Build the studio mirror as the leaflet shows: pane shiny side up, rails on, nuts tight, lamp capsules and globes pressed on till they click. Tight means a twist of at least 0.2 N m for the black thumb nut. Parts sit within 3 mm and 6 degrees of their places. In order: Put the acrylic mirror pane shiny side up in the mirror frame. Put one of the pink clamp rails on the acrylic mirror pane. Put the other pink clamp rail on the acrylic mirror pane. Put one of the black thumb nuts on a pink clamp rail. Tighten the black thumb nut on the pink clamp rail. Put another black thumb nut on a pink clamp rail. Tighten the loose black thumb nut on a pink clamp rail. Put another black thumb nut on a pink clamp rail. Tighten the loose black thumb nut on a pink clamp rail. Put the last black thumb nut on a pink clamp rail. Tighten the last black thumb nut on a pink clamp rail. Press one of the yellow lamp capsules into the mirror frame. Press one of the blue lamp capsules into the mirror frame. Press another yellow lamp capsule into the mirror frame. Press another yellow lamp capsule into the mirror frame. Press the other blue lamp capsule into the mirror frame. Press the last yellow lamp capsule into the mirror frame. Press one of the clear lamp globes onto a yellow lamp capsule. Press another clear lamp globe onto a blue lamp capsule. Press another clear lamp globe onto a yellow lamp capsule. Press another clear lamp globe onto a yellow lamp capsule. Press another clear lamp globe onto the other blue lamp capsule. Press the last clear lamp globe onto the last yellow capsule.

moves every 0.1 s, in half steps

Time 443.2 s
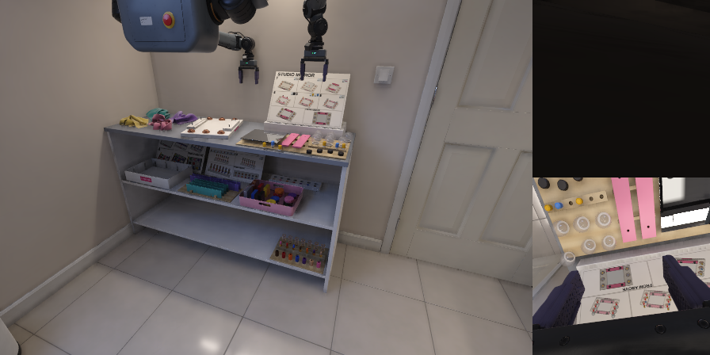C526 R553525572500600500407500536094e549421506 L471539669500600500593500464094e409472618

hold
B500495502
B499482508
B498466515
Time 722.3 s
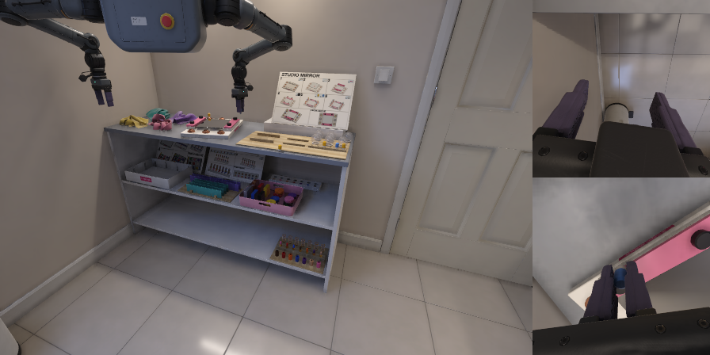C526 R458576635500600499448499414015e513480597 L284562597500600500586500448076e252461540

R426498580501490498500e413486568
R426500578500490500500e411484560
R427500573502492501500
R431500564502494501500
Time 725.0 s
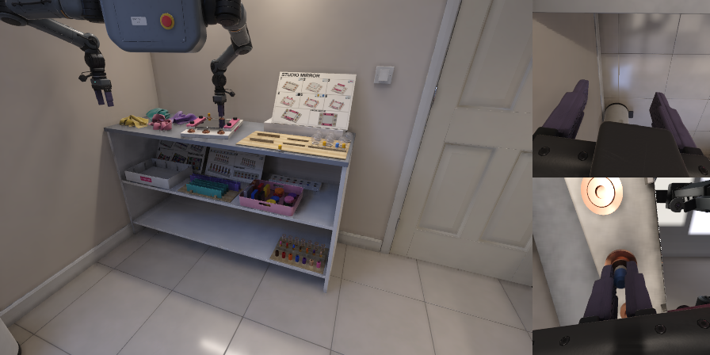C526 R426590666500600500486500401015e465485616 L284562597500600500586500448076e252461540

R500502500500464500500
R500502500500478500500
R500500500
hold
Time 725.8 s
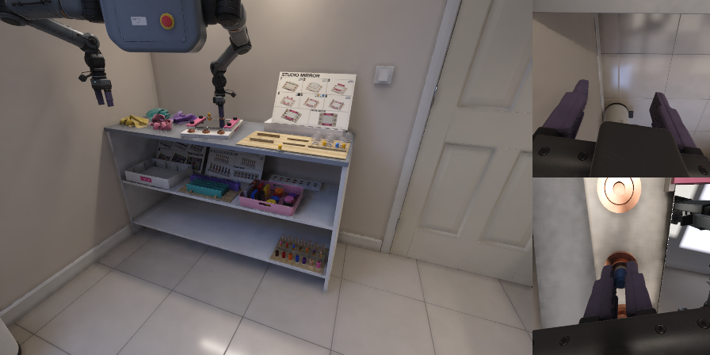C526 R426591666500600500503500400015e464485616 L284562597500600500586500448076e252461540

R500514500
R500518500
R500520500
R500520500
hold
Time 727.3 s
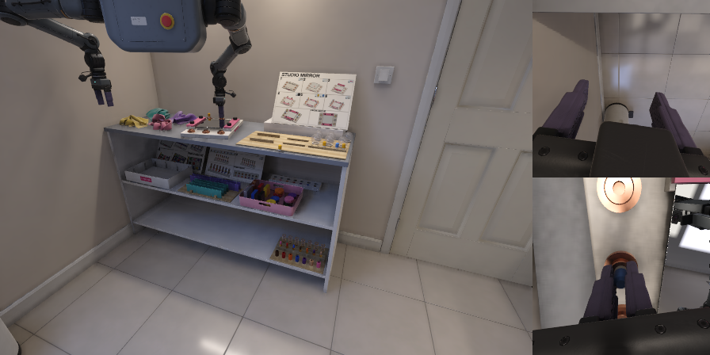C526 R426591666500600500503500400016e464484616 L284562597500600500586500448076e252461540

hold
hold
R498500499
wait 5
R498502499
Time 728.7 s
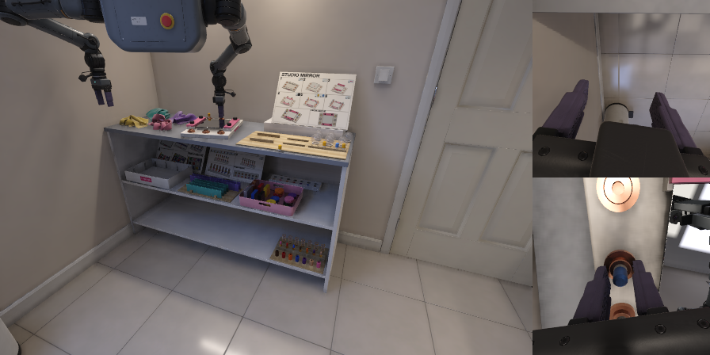C526 R425589666500600500503500400029e465483616 L284562597500600500586500448076e252461540

R509438491500498500500
R517436475
R531452456500496500500
R542476437500494500500
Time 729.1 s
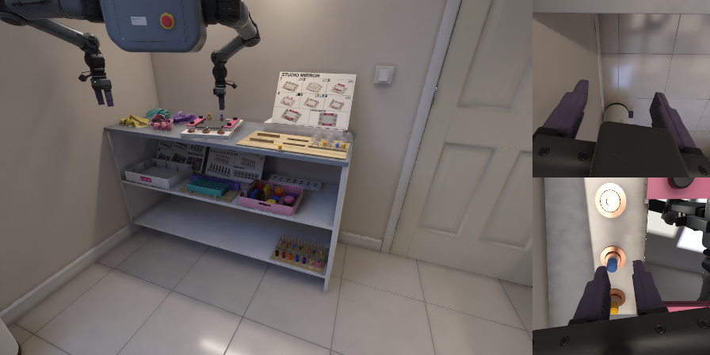C526 R429577661500600501505501400029e478475616 L284562598500600500586500448076e252461540

R554492420498492499500
R557498413498492499500e588488469
R559500409499492502500e587486463
R560502408499492502500e584492457
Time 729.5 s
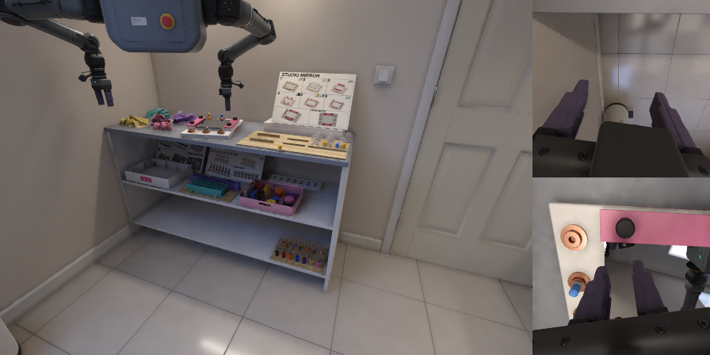C526 R441575642500600501510501401029e498473609 L284562597500600500586500448076e252461540

R562500409498490499500
R560502408498490499500
R559500409499492502500
R560500408499492502500
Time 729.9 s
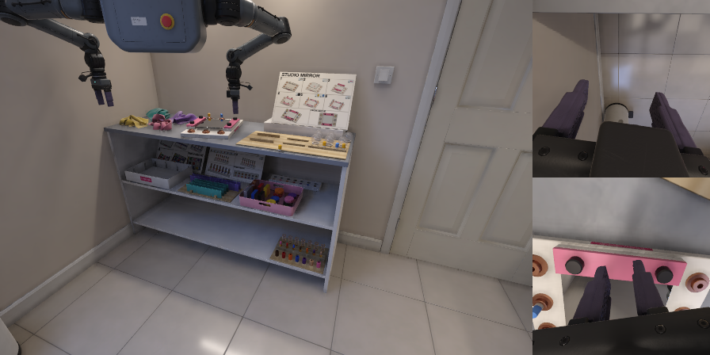C526 R455575622500600500517500401029e515472598 L284562597500600500586500448076e252461540

R562502409498492499500
R560502410498492499500
R559500409500490500500e561488420
R560500408500490500500e560486410
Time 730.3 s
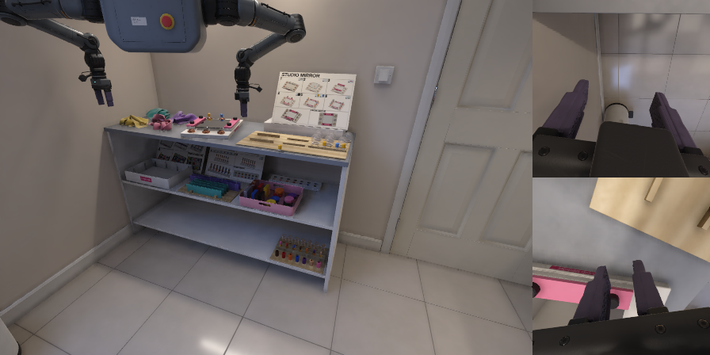C526 R469575602500600500524500403029e530471581 L284562597500600500586500448076e252461540

R562500409500492500500e556486400
R560502408500492500500e549484392
R560502408500492500500
R560500408497492500500
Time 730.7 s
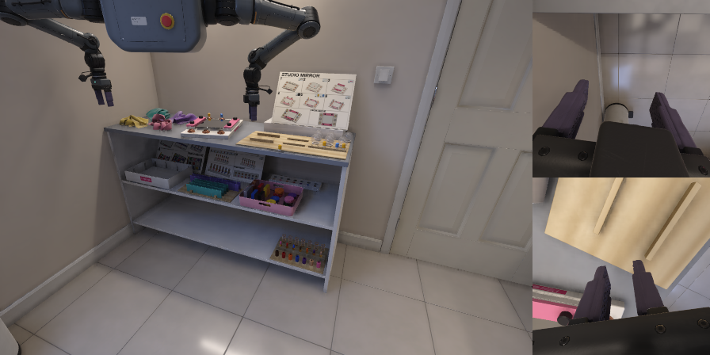C526 R482576582500600501530501405029e541467557 L284562597500600500586500448076e252461540

R560500408497490500500
R559500409500490500500
R560500408500492500500
R559500409500492500500e486456360
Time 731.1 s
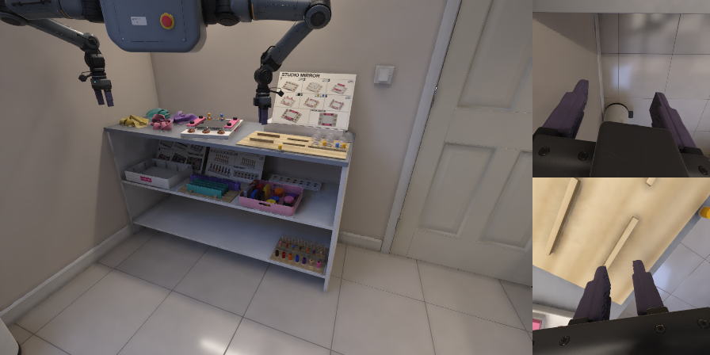C526 R496575562500600500536500407029e544459528 L284562597500600500586500448076e252461540

R558500414502492501500e472454366
R555500419502492501500e467452391
R548502428500492500500e469456422
R539504442500494500500e473468442
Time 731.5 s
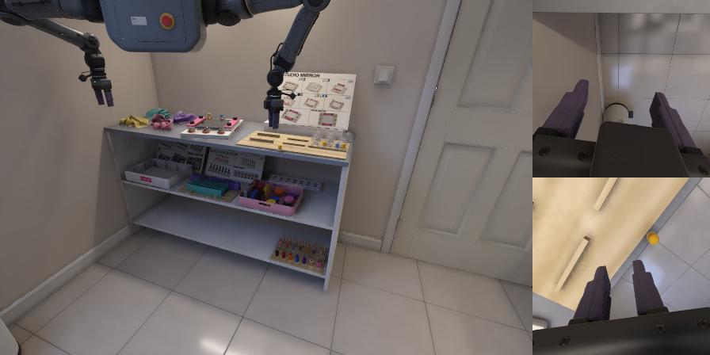C526 R507576546500600500541500409029e538449503 L285562597500600500586500448076e252461540

R533512450500496500500e479482461
R528520456500496500500e487488476
R521524471e496502492
R509522487500498500500
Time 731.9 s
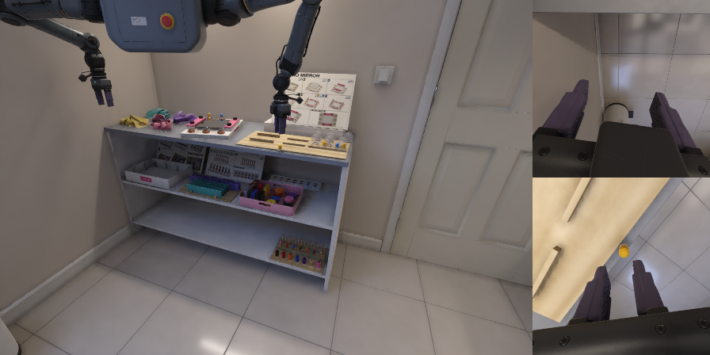C526 R514579535500600500544500410029e535447498 L284562597500600500586500448076e252461540

R502514497
hold
hold
hold
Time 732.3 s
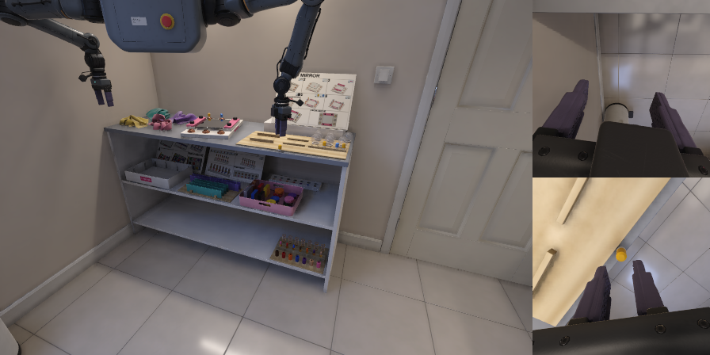C526 R514581534500600500545500411029e536448498 L284562597500600500586500448076e252461540

R500522500e515508528
R500546500e530524562
R499562502e538534592
R500566500e535542607
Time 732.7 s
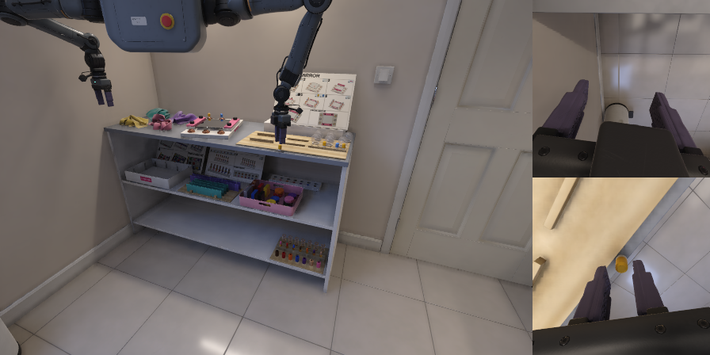C526 R514592534500600500545500411029e541452511 L284562597500600500586500448076e252461540

R500554500e523538589
R498536499
R500516497
hold
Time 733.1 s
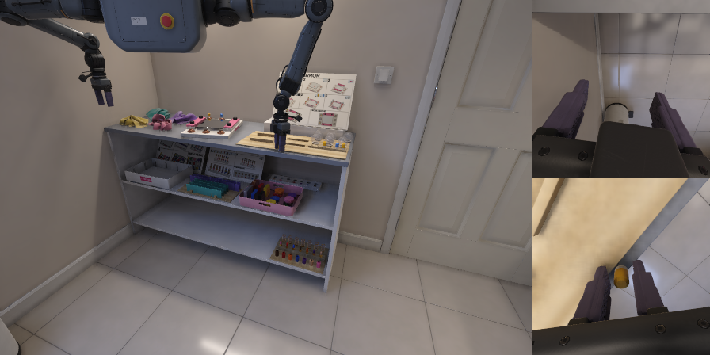C526 R514599534500600500545500411029e544459525 L284562597500600500586500448076e252461540

hold
hold
R499500502500500500471
hold
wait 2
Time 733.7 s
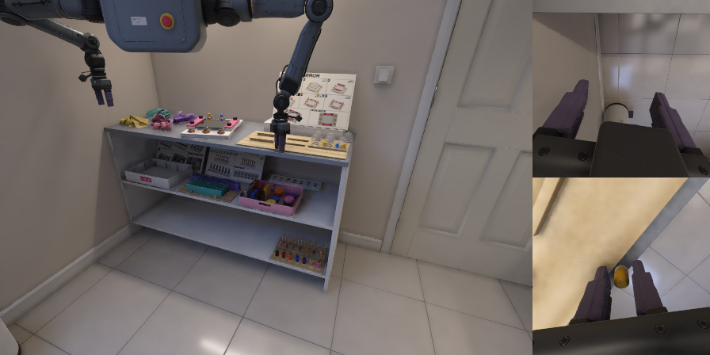C526 R514598534500600500545500411021e544459525 L284562597500600500586500448076e252461540

hold
hold
hold
hold
R500480500e495480482
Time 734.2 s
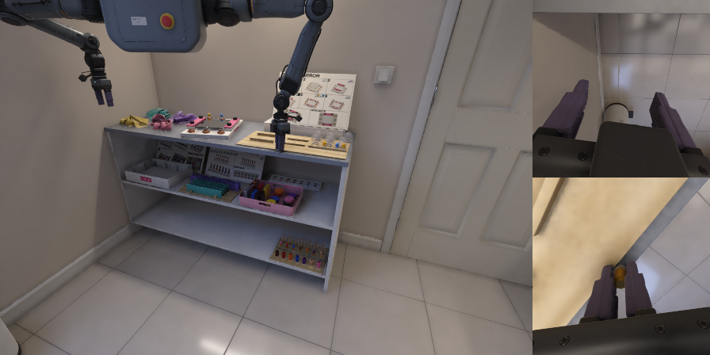C526 R514598534500600500545500411015e544459525 L284562597500600500586500448076e252461540

R500456500e493460465
R501434498e488440458
R498422503e485426462
R490422518500494500500e483434469
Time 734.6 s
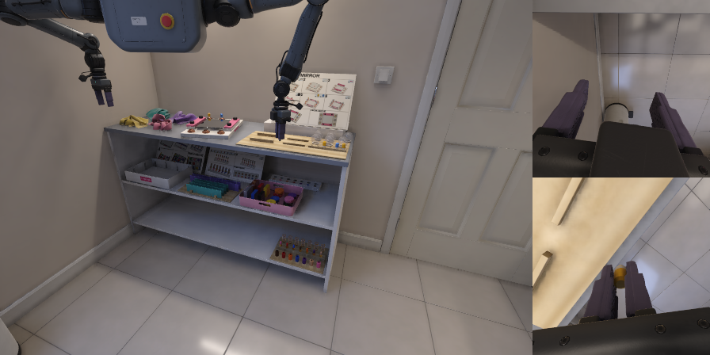C526 R514583535500600500545500411015e542446516 L285562597500600500586500448076e252461540

R480436535500490500500
R467460557500484500500
R458484573500478500500
R451496588500476500500
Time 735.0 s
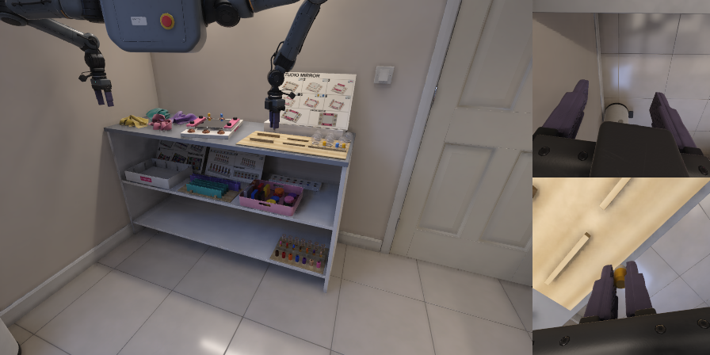C526 R506576548500600500557500418015e541444517 L284562597500600500586500448076e252461540

R444500593500474500500
R440500592500472500500
R436500587500470500500
R431500584500470500500
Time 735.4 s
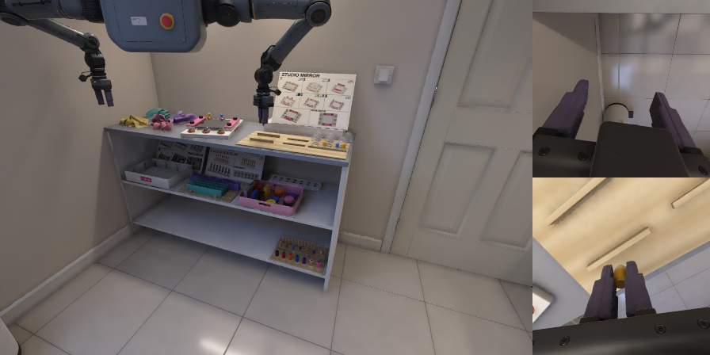C526 R492575568500600500574500432015e545458534 L285562597500600500586500448076e252461540

R428500581500470500500
R423500575500470500500
R417502569500468500500e464566617
R412502563500468500500e450552626
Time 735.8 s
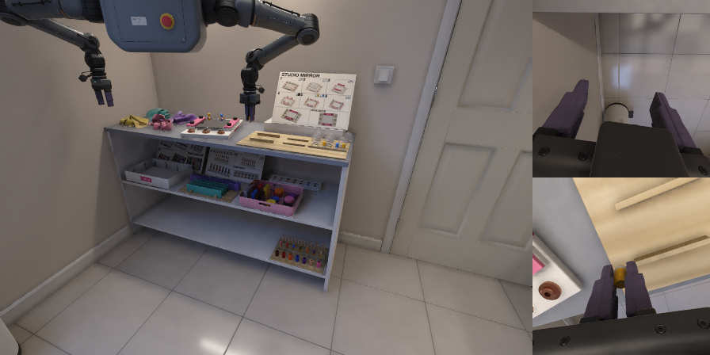C526 R477576582499600500586500449015e540474558 L284562597500600500586500448076e252461540

R408500558500468500500
R404498550500468500500
R398500541500468500500e417532615
R395500534500468500500e404508619
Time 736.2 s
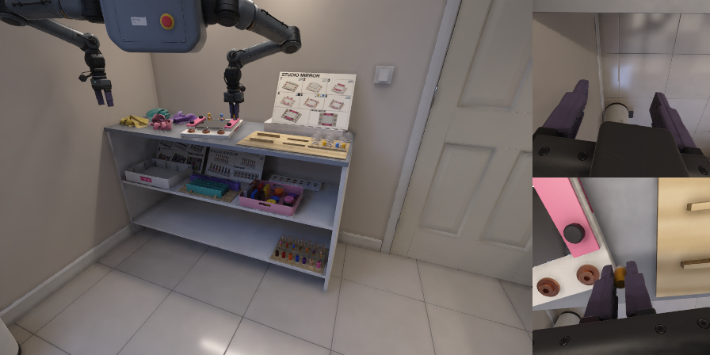C526 R453576594500600500597500475015e525483584 L284562597500600500586500448076e252461540

R396500527500468500500e394486616
R396500520500470500500e384474606
R396500512500470500500e380482587
R392498505500470500500e373484572
